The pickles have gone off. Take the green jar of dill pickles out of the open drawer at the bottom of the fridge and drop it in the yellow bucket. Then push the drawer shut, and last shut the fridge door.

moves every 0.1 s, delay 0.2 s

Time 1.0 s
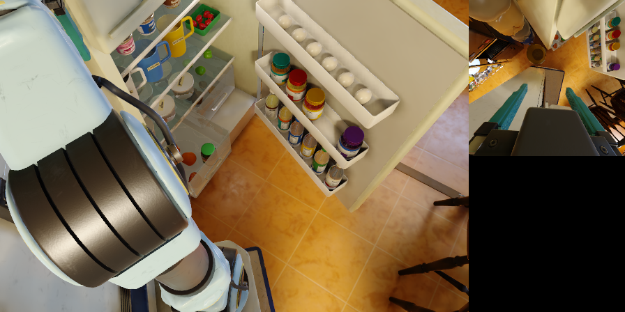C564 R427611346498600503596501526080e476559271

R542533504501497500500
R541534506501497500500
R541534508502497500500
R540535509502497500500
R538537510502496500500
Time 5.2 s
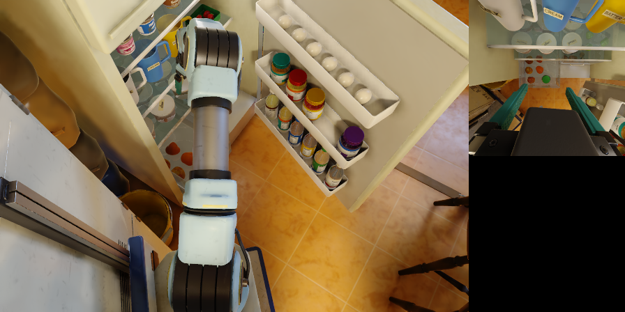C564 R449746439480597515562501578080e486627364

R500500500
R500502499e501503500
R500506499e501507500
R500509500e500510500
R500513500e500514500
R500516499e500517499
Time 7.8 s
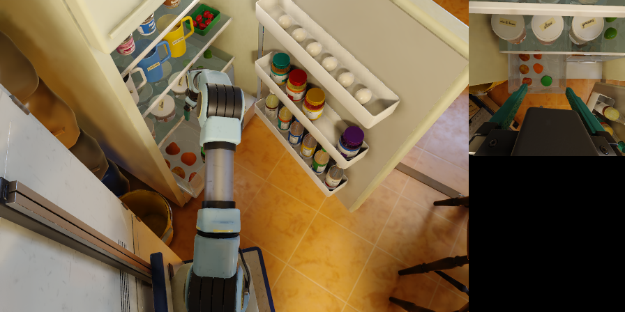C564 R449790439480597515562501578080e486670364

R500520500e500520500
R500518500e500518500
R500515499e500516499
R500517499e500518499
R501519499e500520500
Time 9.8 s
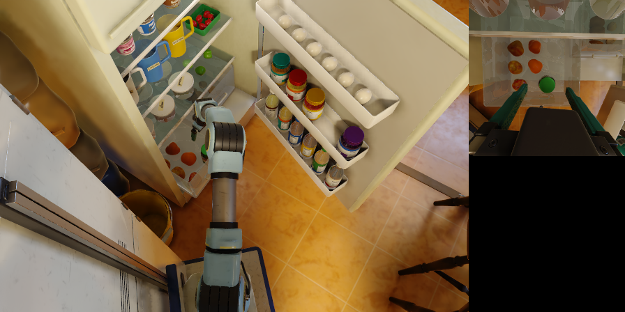C564 R449831439480597516562501578080e486712364

R500511500e500514498
R500508500e501511499
R500505500e501507500
hold
hold
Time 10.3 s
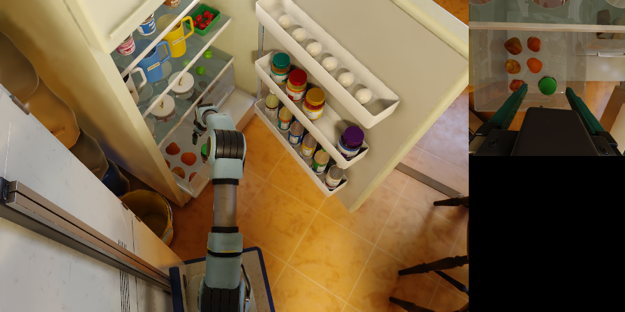C564 R449839439480597515562501578080e486720363

hold
R502511500
R504524500
R505537499
R506544499501500500500
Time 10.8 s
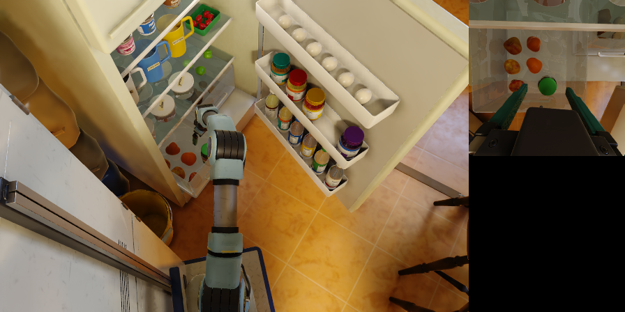C564 R450841439480597515562501578080e486722364

R505542500
R504536500
R502531500
R501527500
R500523500
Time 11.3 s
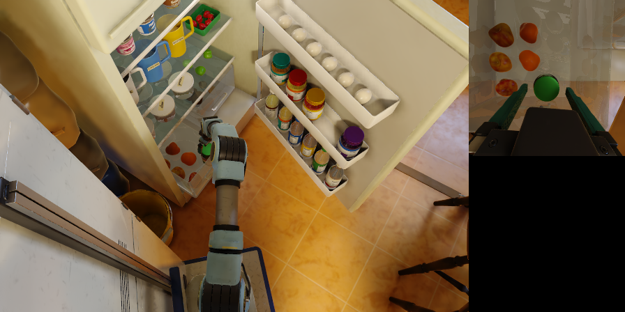C564 R452861439480597516562500578080e487738368

R500519500
R500511500
hold
hold
R500499500500500500460
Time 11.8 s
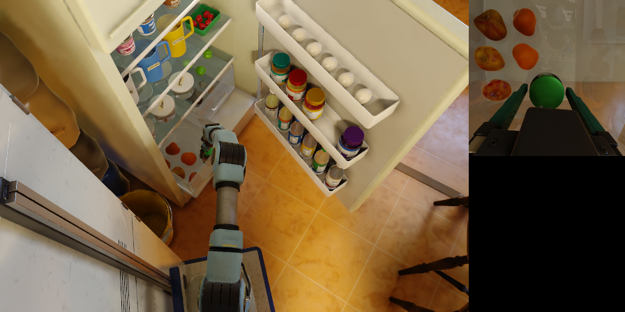C564 R452874439480597516562500578080e486749369

R500499500500500500460
R500499500500500500460
R500499500500500500460
R500499500500500500490
R500500500501500500490
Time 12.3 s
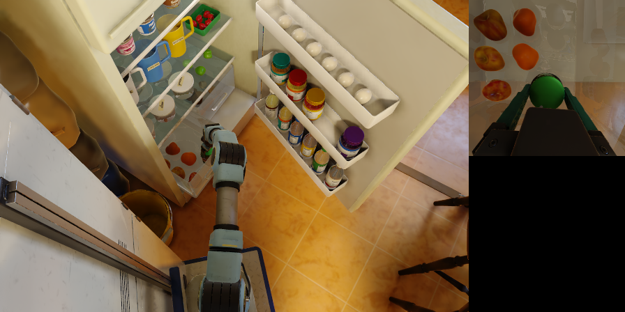C564 R452875439480597516562500578066e486749369

R500500500501500499490
hold
hold
hold
hold
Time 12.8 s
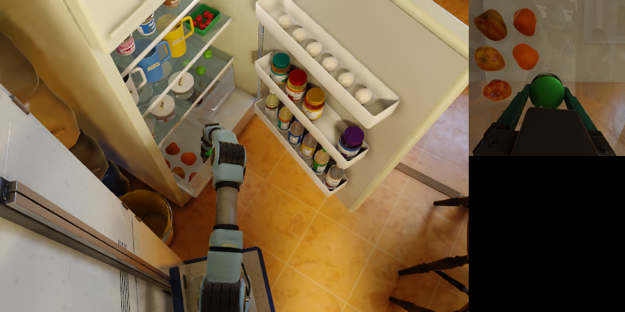C564 R452874439480597516562500578065e486749369

R500487500
R500474501
R498457503
R498446501
R499439501
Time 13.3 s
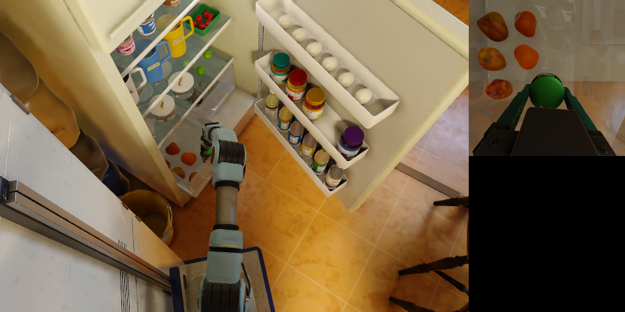C564 R452870439480597516562500578065e486744369

R499440501
R499442501
R498443500
R497443494
R496447486500500501500
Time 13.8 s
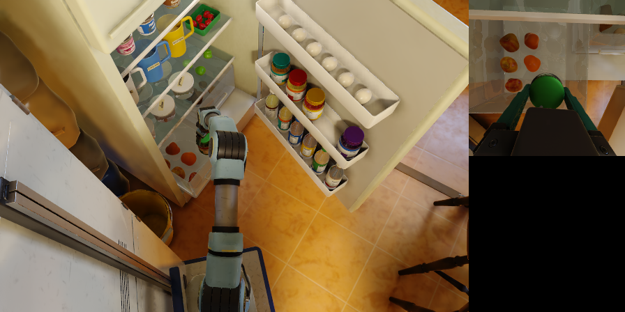C564 R451841440480597516562500578065e487722364

R495460471
R493473458
R491485450500499500500
R492494446
R492499445
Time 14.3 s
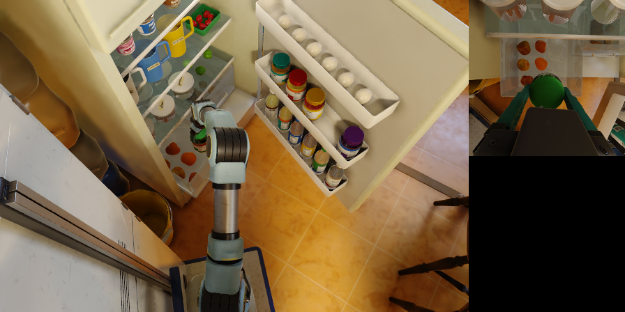C564 R449818428480596516562500578065e488699353

R492499446499499500500
R491498446
R491499445500499500500
R490499446500499500500
R488500448
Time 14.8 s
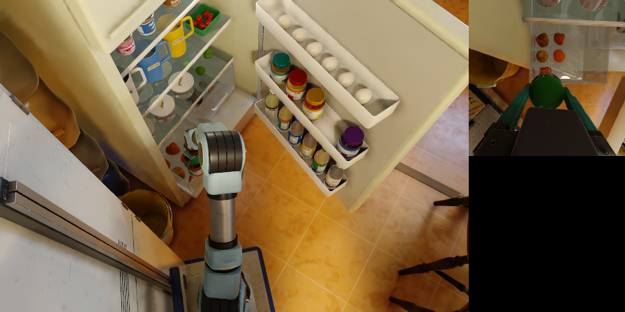C564 R445818399479596516561500579065e485684341

R480502450499499500500
R471504455
R462506463
R456508471500499500500
R451508482500497500500
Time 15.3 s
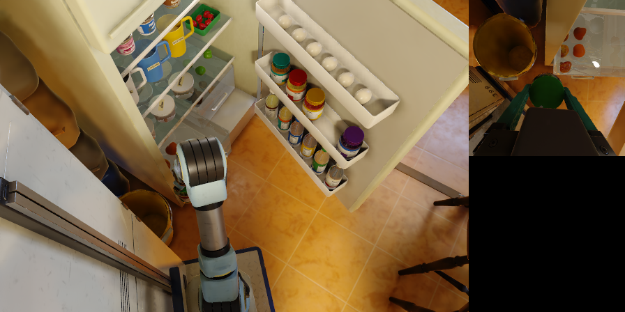C564 R436820371479596516560500580065e473676332

R451508489499496500500
R465505495
R482501499
R489499500501499500500e497504503
R490499500e500505504
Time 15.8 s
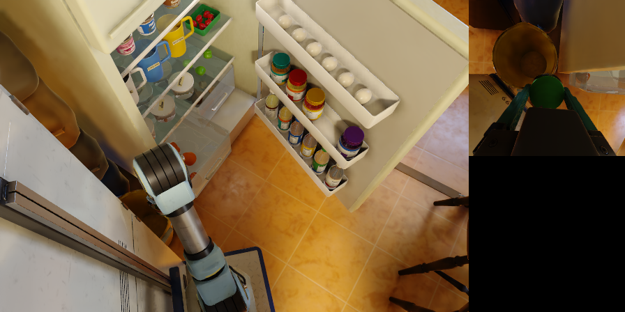C564 R412825361479597514557500582065e451680329

R488500500e500505505
R486500500501499501500
R486500500500499501500
R488500499500499500500e500505505
R490499500e499505504
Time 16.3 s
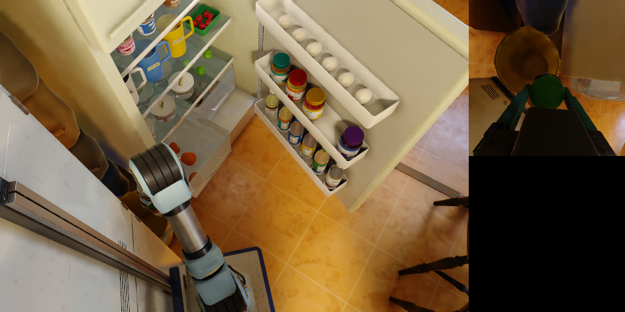C564 R407826361479597515555500583065e449681331

R482501499500499501500e496507505
R467505499500497501500e493517512
R453508498500496500500e493525520
R450508498500496500500e496531525
R456506498500496501500e498531524
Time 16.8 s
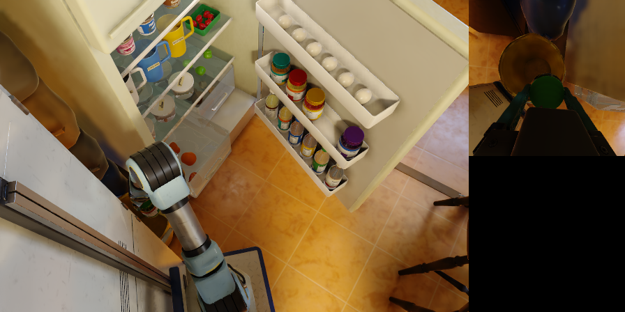C564 R396829361478597514553500585065e447686335

R466504499e500526520
R479501500e500518513
R491499499500499501500e501508506
hold
hold
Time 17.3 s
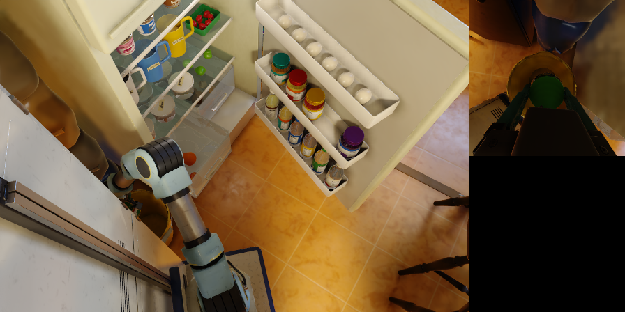C564 R375833360478597512549500587065e445701346

hold
R500509500e498510505
R500522500e497523512
R500536500e499537520
R499543501500500500500e503550525
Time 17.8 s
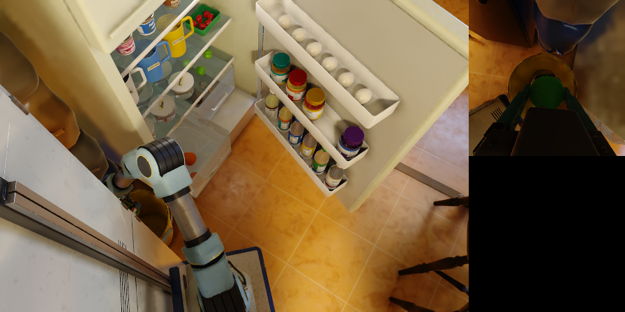C564 R374834360477597512548500588065e445703347

R500549500e509560528
R500550500e511564525
R500551500e510563519
R500551499e506560512
R501550499e499552505
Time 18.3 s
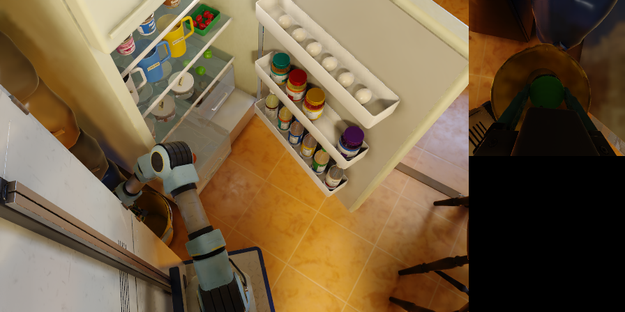C564 R373860360477597513548500588065e447730360

R501550499
R501548500e503553500
R501544500e507552499
R502537500
R500529499
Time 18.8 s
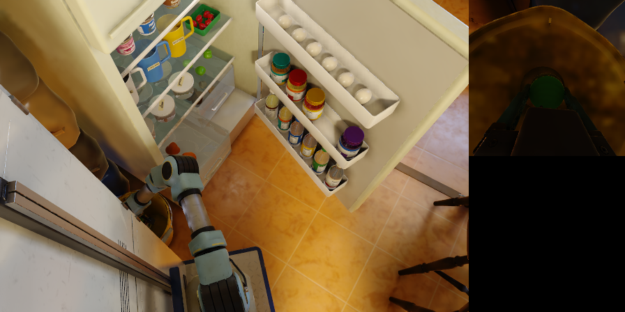C564 R373889360477597512548500588065e448760363

R500522499e501525495
R501519499500500500515e507526496
R501510500e506516498
R501503500e503506500
hold
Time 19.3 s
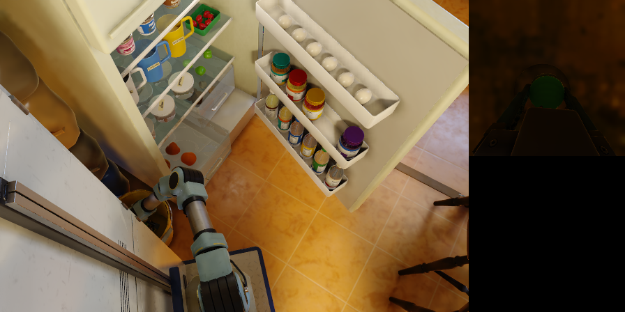C564 R373905360477597512548500588070e449778360

hold
R500499500
hold
hold
R500487499
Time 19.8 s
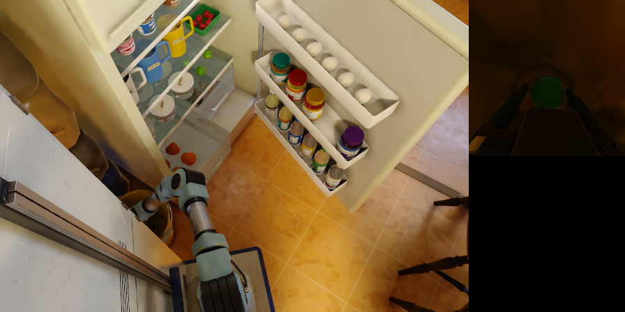C564 R373906360477597512548500588080e450779360

R500473499
R500459500
R500451500
R500446500e509459508
R501445500e510458506
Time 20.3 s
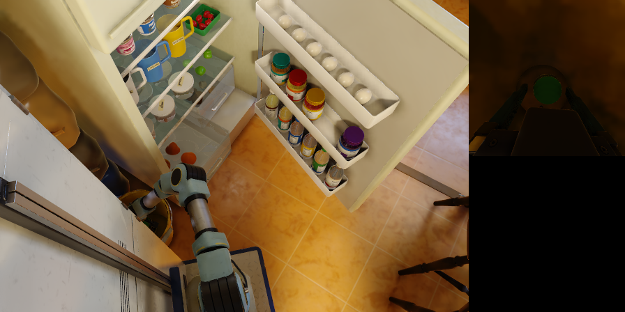C564 R373896360477597512548500588080e451771362

R500445500
R500444500e510459502
R505446499e515460501
R512448500500501500460e521459500
R524455501501502501460
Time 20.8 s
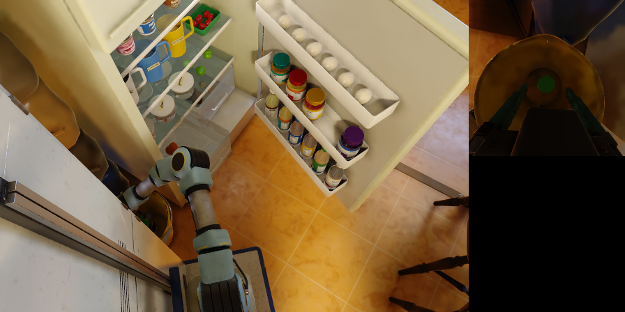C564 R373866360477596513548500588080e457748366

R537465501501503502460
R547478501501503502460
R552489501501503503460e551486499
R554495502502503503460e554492498
R555497503502504503460e555495495
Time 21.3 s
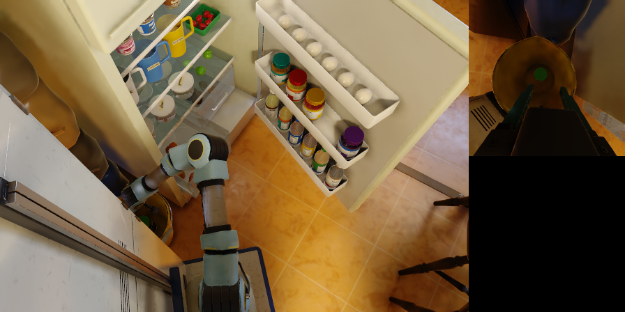C564 R389845361475596515551500586051e474728365

R555499506502504503467e556498492
R554500510503504504500
R551501515503504505500
R550503520504504505500
R548505525505504505500
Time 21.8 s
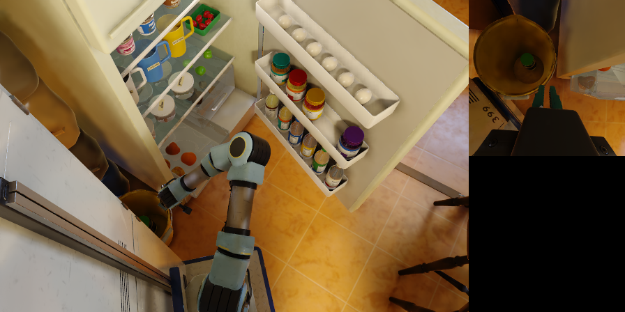C564 R418844365470593522557500582006e506726362

R544506530505505506500
R542508534506505507500
R541509536506505507500
R539510537506504507500
R537512538507503507500e540533473
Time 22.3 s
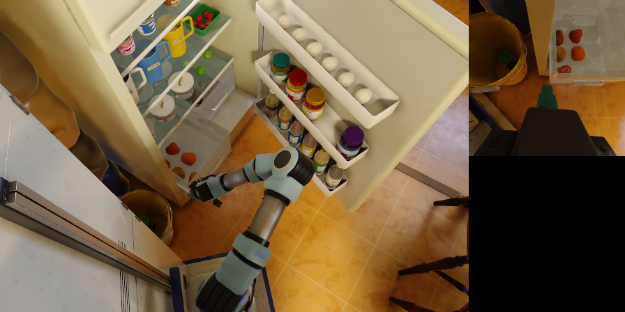C564 R441846378463587531563500577000e536733351

R536516537507503507500e538545471
R534520537507503507500e532549472
R531523536507501507500e523550475
R528524535507500506500e513542483
R519521533506500505500e502532494
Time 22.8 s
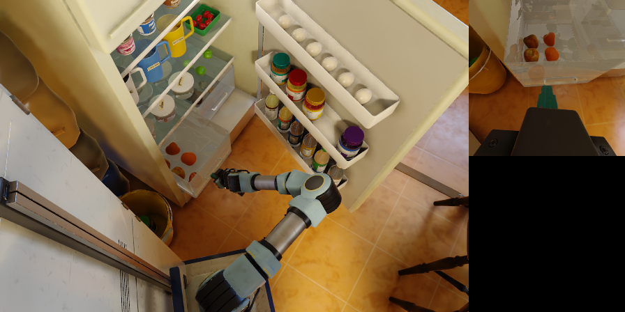C564 R463855401453576544569500573000e556752338

R508517529504501504500e495528501
R494509524502501503500e490521507
R485505520e486515512
R479503517501500500500e484510515
R478501516e483506516
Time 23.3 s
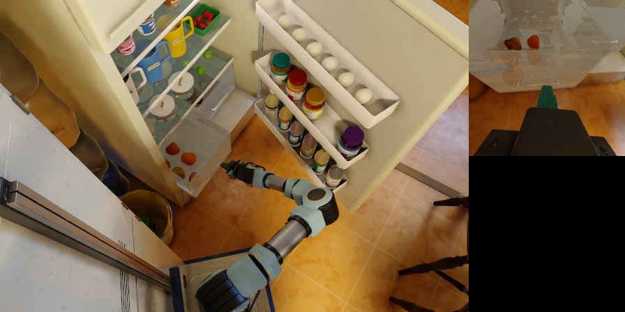C564 R471865417447568551569500572000e556768335

R475500517e480505518
R473499519
R469499521
R468499522
R467499522
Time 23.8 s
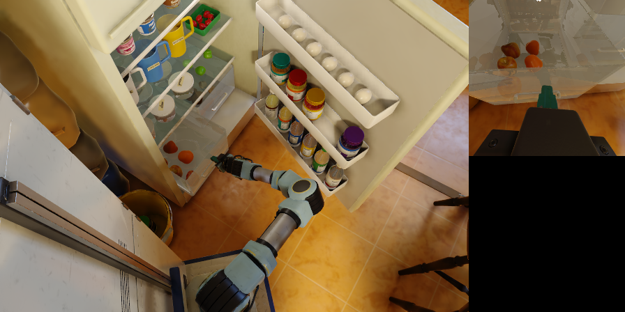C564 R457866427446567551569500572000e546771345

R467499522
R467499522
R468498522
R470498521
R472498519
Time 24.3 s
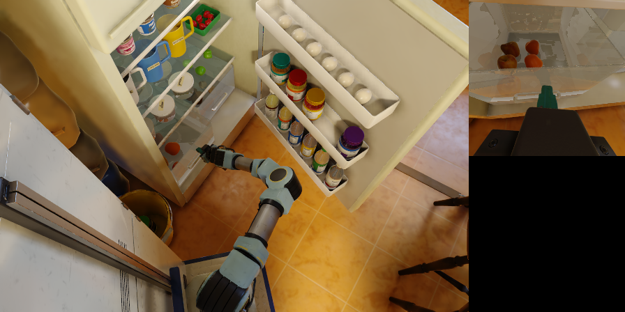C564 R440867439447567551569500572000e528772356

R478498515
R483498511
R486498509501500501500
R487498509
R487498509
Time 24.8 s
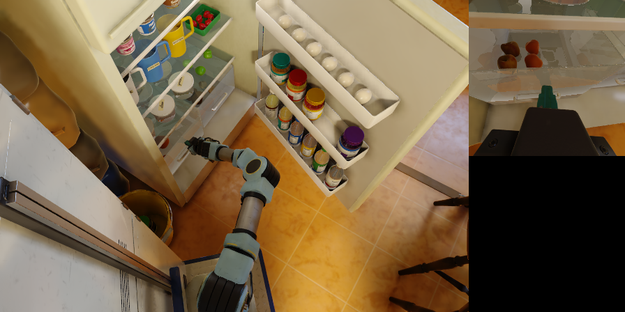C564 R427867448447568551569500572000e511769364

R488497508
R492497505
hold
hold
hold
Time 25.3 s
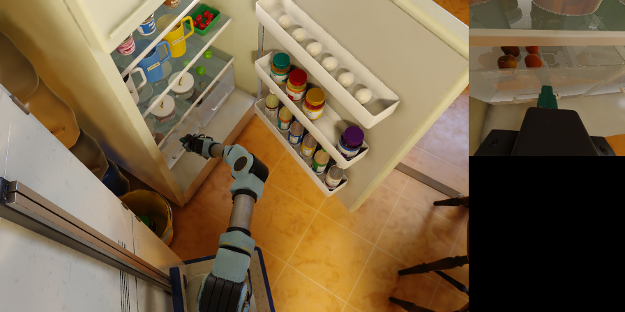C564 R421867451447567551569500572000e503768366

hold
hold
hold
hold
hold
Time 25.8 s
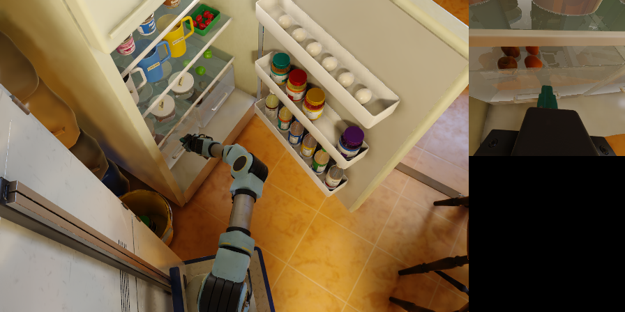C564 R421867451447568551569500572000e502768366

R506496493501499501500
R516495484
R528495473500498501500e550507483
R534492467501497501500e554501479
R539491464501497501500e554498476
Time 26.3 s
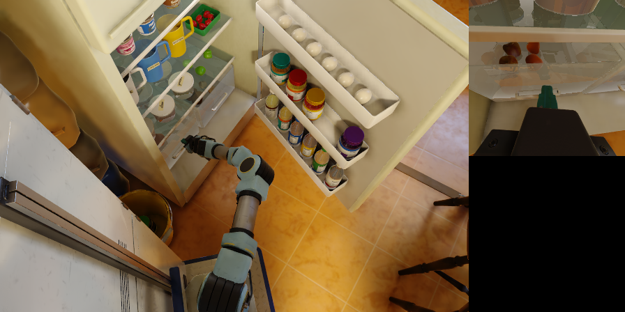C564 R424866448446567551569500573000e510770364

R540492462500497501500e553497472
R540491464e548495471
R541492465500498500500e544491470
R542491466500498499500e540488470
R543491467501499499500e538483469
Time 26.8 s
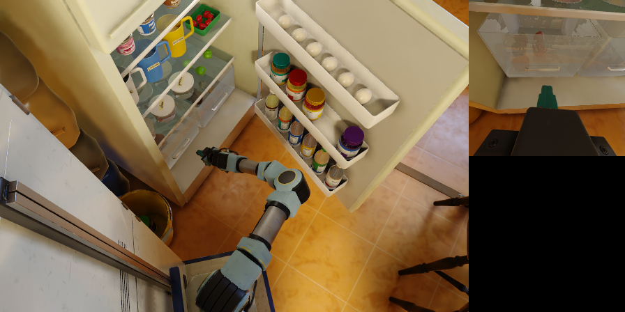C564 R445861430443566549566500576000e539770350

R545491468501500499500e535481468
R545491470500500499500e532483466
R546490473500501498500e529481466
R547491474501501498500
R547490474501501498500
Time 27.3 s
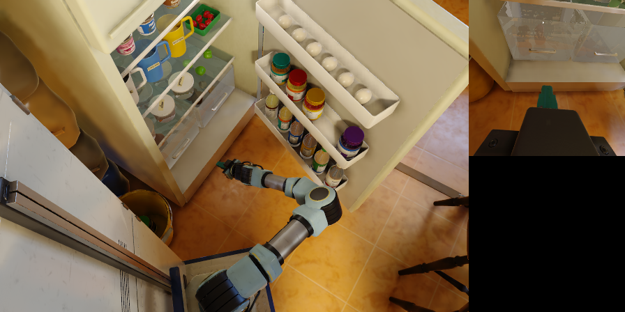C564 R469856413444566550565497576000e560763332

R547489475501501498500
R547490474501502498500
R546490474500502498500
R547490474500501498500
R547489475501501498500
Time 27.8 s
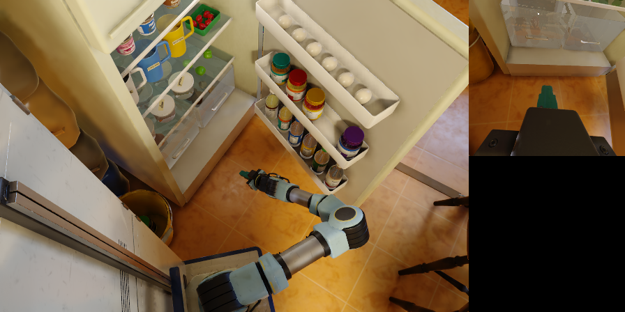C564 R492851401448567553567493574000e573751312

R547490475501502497500
R547490474501502497500
R547490474501502498500
R547490475501502498500
R547489475501501498500e497472481
